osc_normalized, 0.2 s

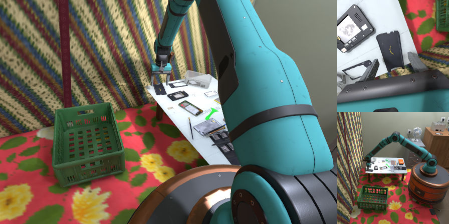R 943 -271 293, 0 0 -100, 25 97 0, 80. Camera 41 234 903, 66 -43 -62, -48 -87 10

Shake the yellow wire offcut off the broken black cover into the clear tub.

[0.006, 0.004, -0.079, 0.000, 0.000, 0.000, -0.45]
